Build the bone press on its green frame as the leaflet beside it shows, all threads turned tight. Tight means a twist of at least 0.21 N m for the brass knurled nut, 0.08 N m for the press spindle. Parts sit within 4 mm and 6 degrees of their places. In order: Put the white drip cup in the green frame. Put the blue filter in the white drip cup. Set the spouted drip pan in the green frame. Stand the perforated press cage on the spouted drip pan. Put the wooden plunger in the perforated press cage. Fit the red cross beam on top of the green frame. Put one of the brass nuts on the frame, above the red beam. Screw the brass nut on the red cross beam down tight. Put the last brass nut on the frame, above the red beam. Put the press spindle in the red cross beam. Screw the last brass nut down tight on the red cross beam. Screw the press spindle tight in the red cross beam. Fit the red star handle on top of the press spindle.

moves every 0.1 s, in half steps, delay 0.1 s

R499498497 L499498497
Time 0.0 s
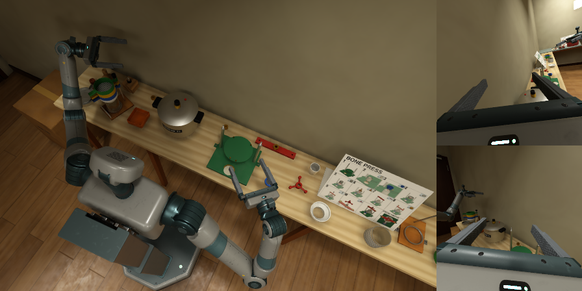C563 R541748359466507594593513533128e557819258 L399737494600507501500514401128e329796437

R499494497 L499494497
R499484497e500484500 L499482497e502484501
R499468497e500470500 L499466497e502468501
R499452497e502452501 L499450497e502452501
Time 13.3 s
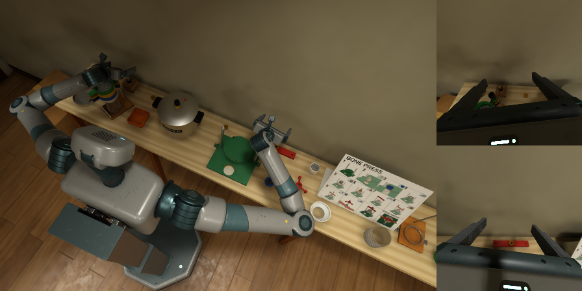C563 R584767421544557569584500446128e588753300 L387767502518557580598500478128e299753419

R585574457502522496500
R603588448502528496493
R612598443502530496500
R617600443502530496494
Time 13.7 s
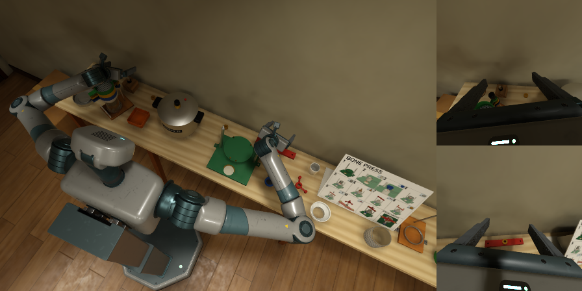C563 R597779415553556564577500436111e587752291 L387767502518557580598500478128e299753419

R615602443504530495500
R615602443504532495494
R613602442503532495500
R613600442502532496494
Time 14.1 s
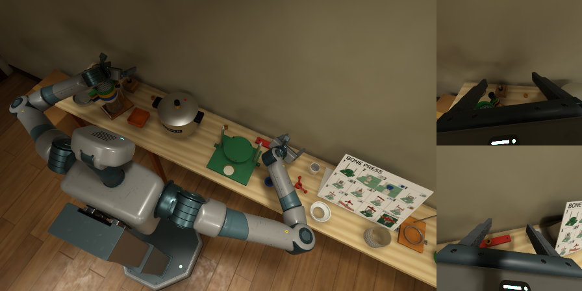C563 R617796406564554555565500424099e586754285 L387767502518557580598500478128e299753419

R613600442502530496500
R613600442502530496496
R611602445503528495500
R602602454502526496500
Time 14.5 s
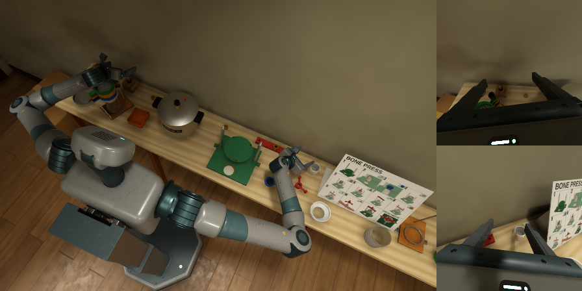C563 R636813397574552544551500414089e583761285 L387767502518557580598500478128e299753419

R583592471502520496500
R561578490
R534550499e481546524
hold
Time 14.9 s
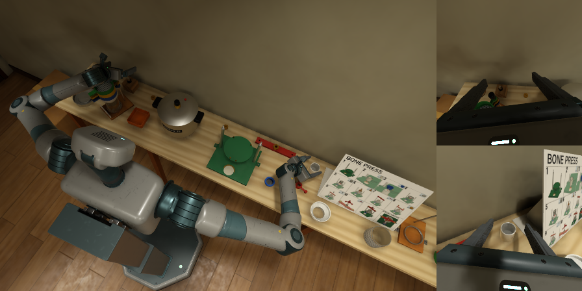C563 R649828393579550536542500409089e580770289 L387767502518557580598500478128e299753419

hold
R498500499
hold
hold
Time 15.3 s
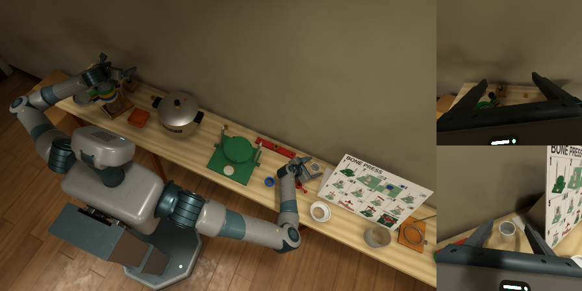C563 R650830393579550536542500409089e579771289 L387767502518557580598500478128e299753419

hold
R505522504
R514544509502500501497
R518560513
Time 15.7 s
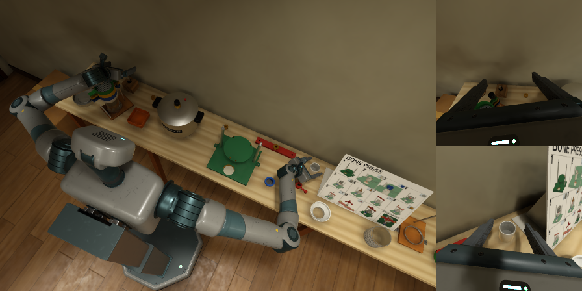C563 R651833394579550536542500409086e579773291 L387767502518557580598500478128e299753419

R522560513502500501496
R522552513
R520542510500500500496
R512526503
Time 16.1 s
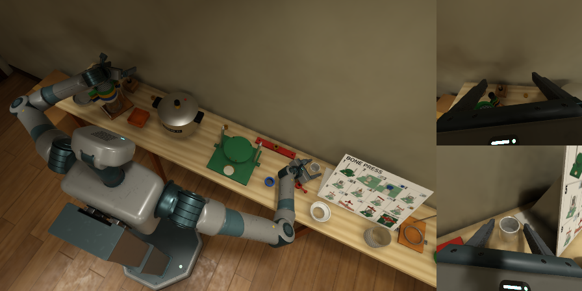C563 R655842396578550536542501409078e576779296 L387767502518557580598500478128e299753419

R506510501501500498496
hold
R498498499500500500496
R498498499
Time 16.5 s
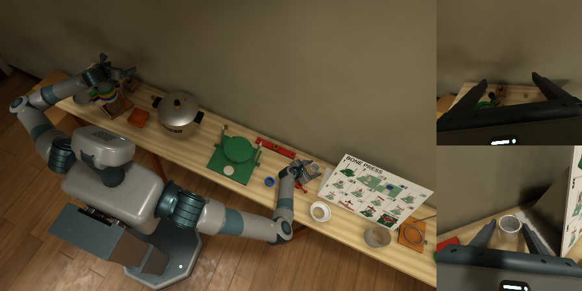C563 R656844396579550536542500409070e575780297 L387767502518557580598500478128e299753419

R498498499500500500496
hold
R498498499500500500496
hold
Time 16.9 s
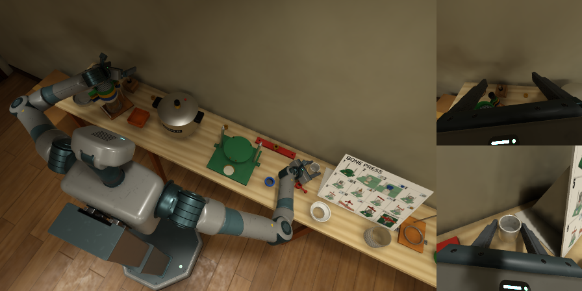C563 R656844396579550536542500409062e575780297 L387767502518557580598500478128e299753419

R498498499500500500496
hold
R499498497500500500496
hold
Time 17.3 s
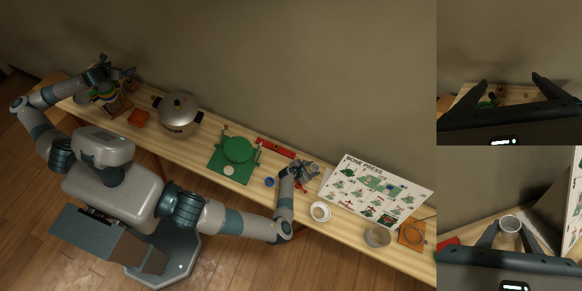C563 R656844397579550536542500409056e575780297 L387767502518557580598500478128e299753419

R499498497500500500496
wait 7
R498472499
R498446499
R500426500
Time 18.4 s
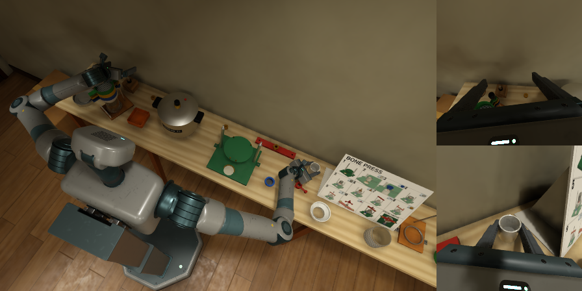C563 R656841397579550536542500409056e576778296 L387767502518557580598500478128e299753419

R499426497
R499448497
R499470497
hold
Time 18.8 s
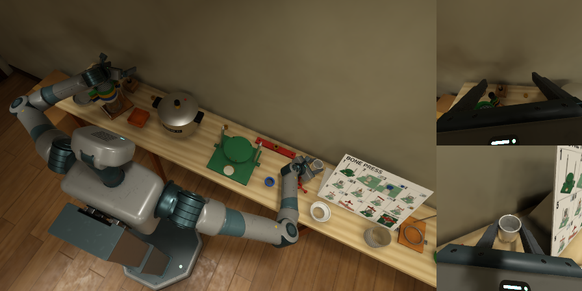C563 R656832396579550536542500409056e579773294 L387767502518557580598500478128e299753419

hold
hold
R498492499
R498490499
R498490499
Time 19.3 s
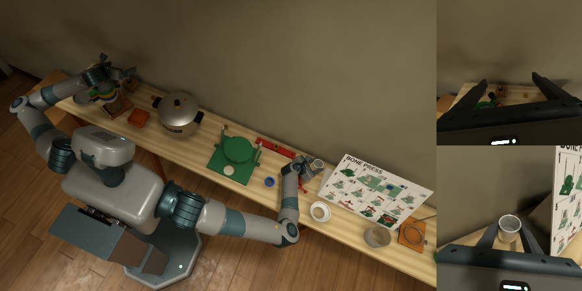C563 R656831396579550536542500409056e579773294 L387767502518557580598500478128e299753419

hold
hold
hold
hold
B495506499
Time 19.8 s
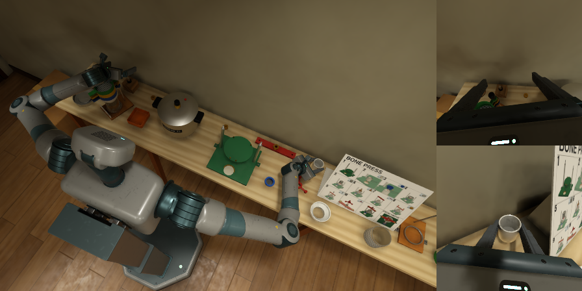C563 R656831397579550536542500409056e579773294 L387767502518557580598500478128e299753419

B487517496
B479529493
B472538491
B467545490
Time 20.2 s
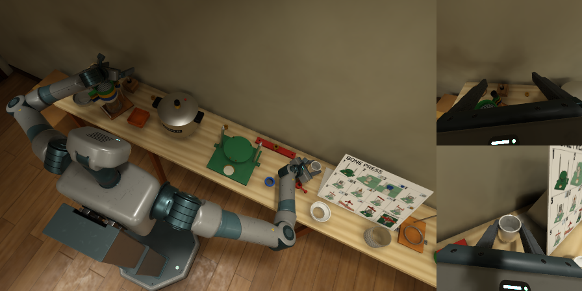C563 R648831391579550535540500408056e566772287 L380767500519557580597500477128e287752418

R496494498 L496500498500500500500 B465548490
B465546490
B469541490
B474535492
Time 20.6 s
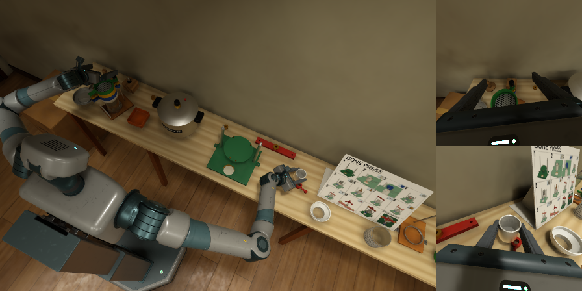C563 R624830377580550532537500407056e541773277 L360767495521557579597500474128e267753417

B482525494
L503498499 B490513497
hold
hold
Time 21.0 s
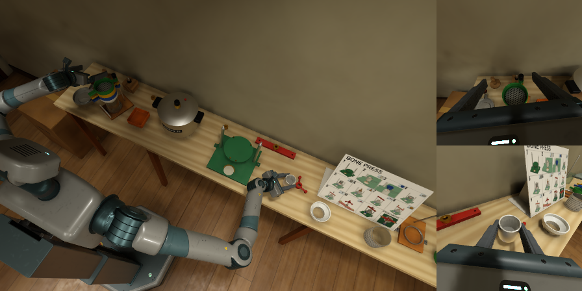C563 R614830372581550531536500407056e532773274 L351767493523557579596500473128e260753416

hold
hold
hold
hold
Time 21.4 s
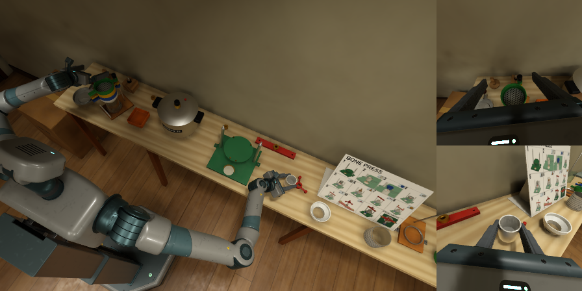C563 R615831372581550531536500407056e532772274 L353767493522557579596500473128e260753416

R498498499
hold
hold
hold
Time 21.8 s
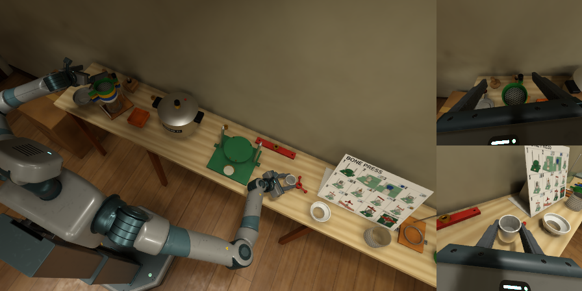C563 R615831372581550531536500407056e532772274 L353767493522557579596500473128e260753416

hold
hold
R462496506500494500500
R423496511499490502500
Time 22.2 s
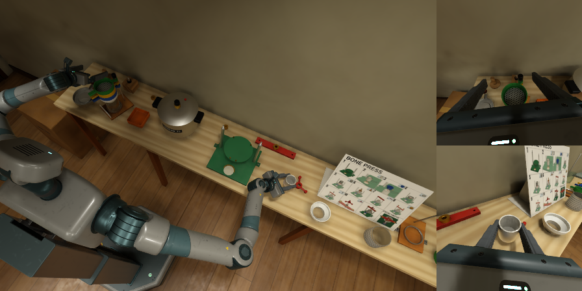C563 R614831372580550532537500407056e532772274 L353767493522557579596500473128e260753416

R385496517499484502500
R365494521499482502500
R355494523499480502500
R353494524500480500500
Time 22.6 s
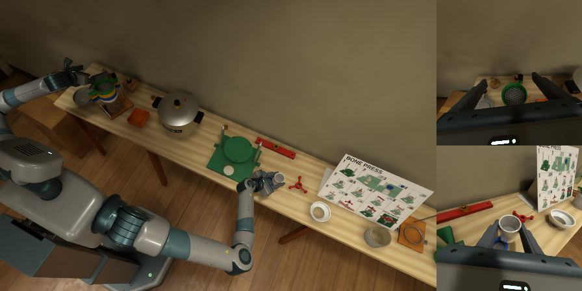C563 R594830375577551539545500411056e531772268 L353767493522557579596500473128e260753416

R353496524500478500500
R351496523502478501500
R351494523502478501500
R351496523500478500500
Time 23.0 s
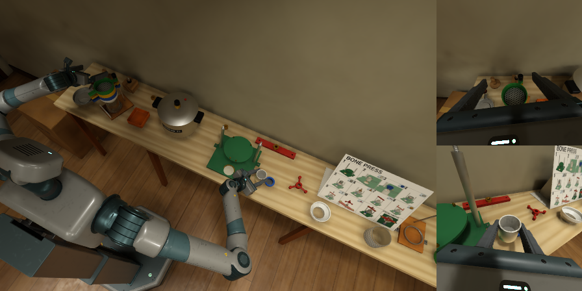C563 R570830379571551548556500417056e530773265 L353767493522557579596500473128e260753416

R351494523500480500500
R353496524500480500500
R354498526503480499500
R365504530504480497500
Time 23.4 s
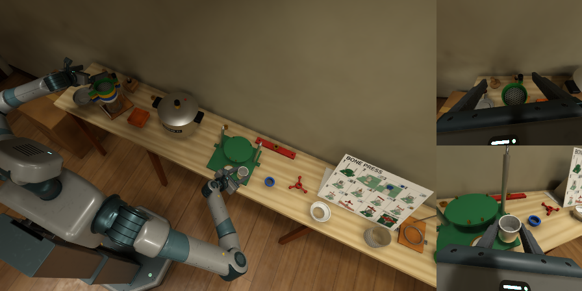C563 R545829383565551556565500424056e526779266 L353767493522557579596500473128e260753416

R402522537503484499500
R443536539501490498500
R476534531
R491520518
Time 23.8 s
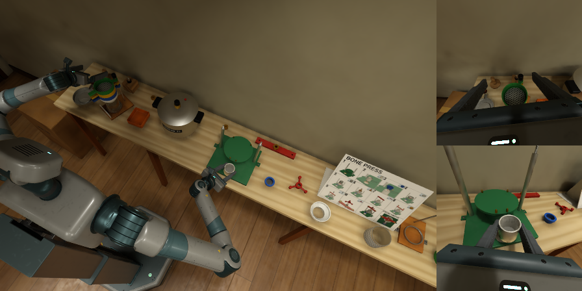C563 R533834389562550561570500429056e521788270 L352767493522557579596500473128e260753416

hold
hold
hold
hold
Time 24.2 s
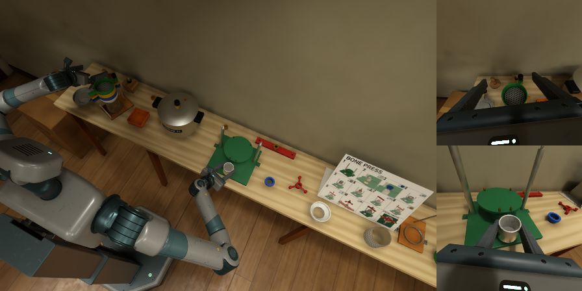C563 R532835390562550561570500429056e521788271 L353767493522557579596500473128e260753416

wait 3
R502498496
hold
hold
R501498498
hold
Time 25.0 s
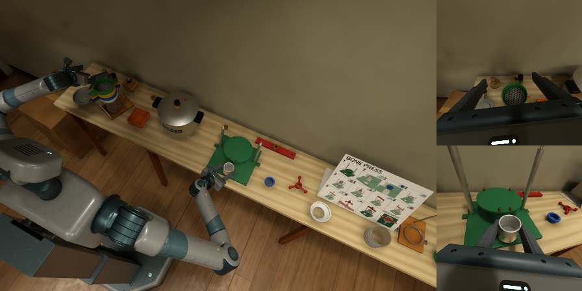C563 R533835390562550561570500429056e521788271 L353767493522557579596500473128e260753416

hold
R504502506
R505508513502500501500
R506514516
R504518511
R502522505
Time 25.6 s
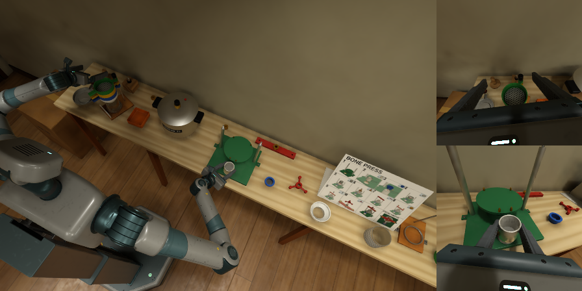C563 R534837392562550561570500429056e520790272 L353767493522557579596500473128e260753416

R502522501
hold
R501508498
hold
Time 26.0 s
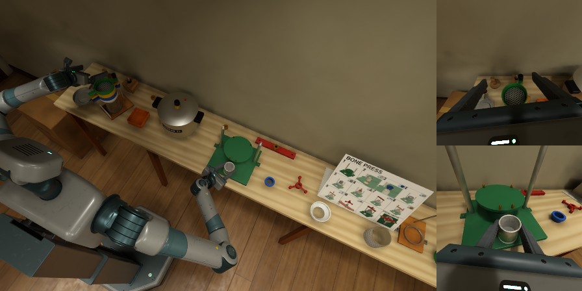C563 R534840393562550561570501429056e519791273 L353767493522557579596500473128e260753416

hold
R499498497500500500521
hold
hold
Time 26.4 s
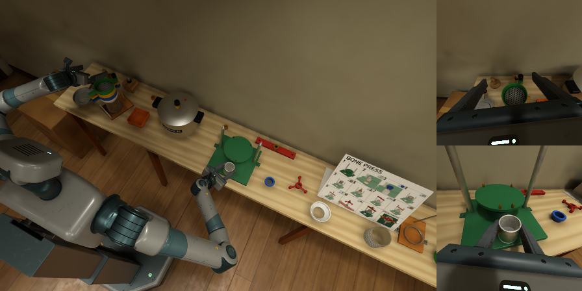C563 R534840393562550561570501429077e519791273 L352767493522557579596500473128e260753416

hold
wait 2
R488472488
R482446478
R492426463500504500500
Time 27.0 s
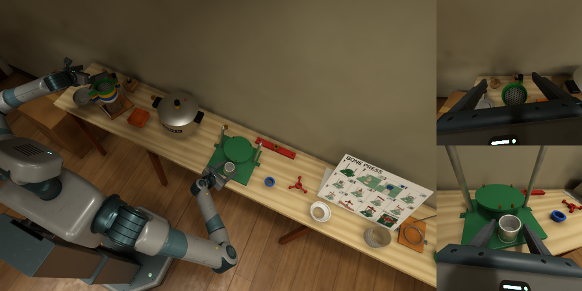C563 R533838392562550561570501429077e520790272 L353767493522557579596500473128e260753416

R516424454499508502503
R559440448499516502500
R595460451499520502500
R620478450500524500500
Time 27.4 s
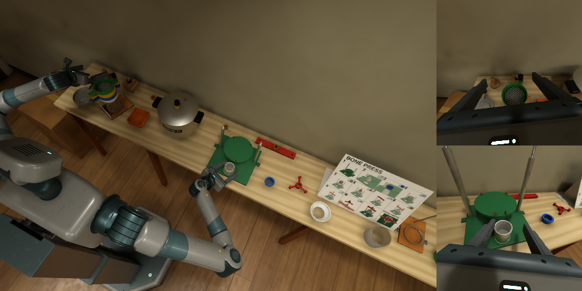C563 R537827385564551558566501425080e525781267 L352767493522557579596500473128e260753416

R631484450500526500504e521458479
R632486449500528500500
R634486449500528500500
R632492453499526497500
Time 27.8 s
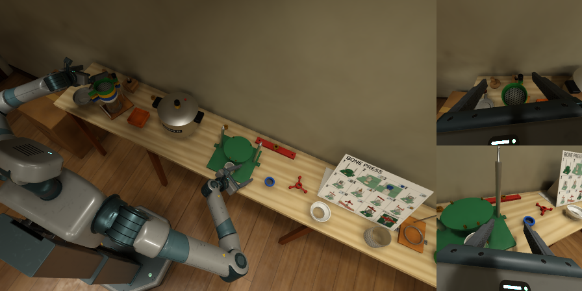C563 R558825377572551548555501416084e529774263 L353767493522557579596500473128e260753416

R627500458499524497500
R606522474501518498500
R579536488501512498500
R546534496
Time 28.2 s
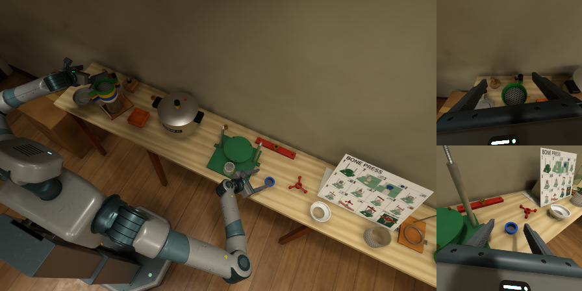C563 R578826372578550538544500410084e530772264 L353767493522557579596500473128e260753416

hold
hold
hold
hold
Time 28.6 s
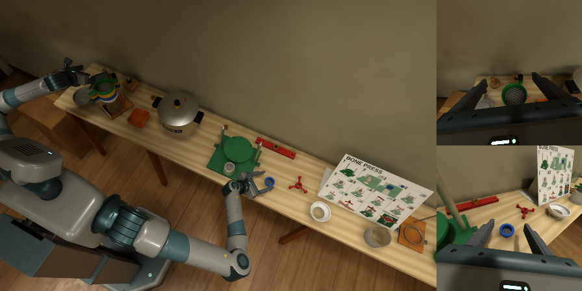C563 R583830371579550537542500409084e529773264 L353767493522557579596500473128e260753416

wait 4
R497496501
hold
hold
hold
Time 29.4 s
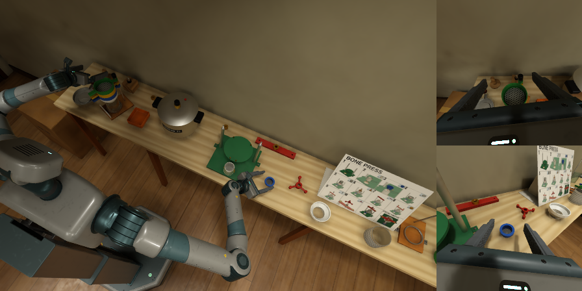C563 R582830372579550537542500409084e529774265 L353767493522557579596500473128e260753416

hold
R513522506500502500500
R524544514
R531562518
R531562518500500500496
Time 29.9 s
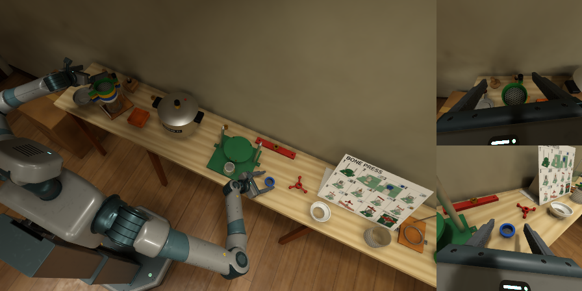C563 R586835374579550536542500409084e528778268 L353767493522557579596500473128e260753416

R527554513
R522544509500500500496
R513528504
R505514503500500500496
